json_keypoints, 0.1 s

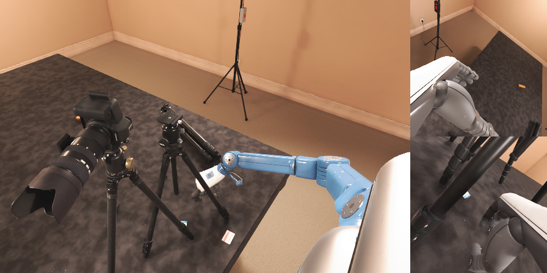R 670 -478 831, 3 3 -100, 63 78 4, 27, tips 23 33 155, 23 100 157, 9 62 105, -14 57 94, -31 56 85. L 812 248 1698, 31 -77 -56, -72 -58 39, 136, tips 21 15 175, 30 -148 177, 6 -149 178, -18 -150 173, -40 -147 146. Camera 202 214 1980, 43 -62 -65, -81 -58 1
{"right": {"points": [666.9, -481.9, 951.0, 655.5, -496.1, 830.1, 684.9, -459.7, 832.1], "thumb": [23.3, 32.7, 154.8], "index": [23.4, 100.0, 156.8], "middle": [8.8, 61.8, 105.3], "ring": [-13.8, 57.3, 94.0], "little": [-30.6, 55.6, 84.9]}, "left": {"points": [774.8, 340.5, 1765.5, 755.9, 203.5, 1728.7, 868.1, 293.4, 1667.6], "thumb": [21.3, 15.4, 175.3], "index": [29.9, -148.4, 177.0], "middle": [5.6, -149.0, 177.9], "ring": [-17.8, -150.0, 172.6], "little": [-39.9, -147.0, 145.9]}}

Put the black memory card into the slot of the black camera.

{"right": {"points": [676.3, -472.5, 954.0, 667.2, -485.7, 832.7, 691.9, -445.4, 835.7], "thumb": [23.2, 32.4, 155.1], "index": [23.5, 99.9, 156.8], "middle": [9.6, 61.8, 105.4], "ring": [-14.7, 57.4, 94.0], "little": [-30.1, 55.6, 84.5]}, "left": {"points": [774.6, 340.9, 1765.4, 755.7, 203.7, 1728.7, 868.1, 293.6, 1667.7]}}
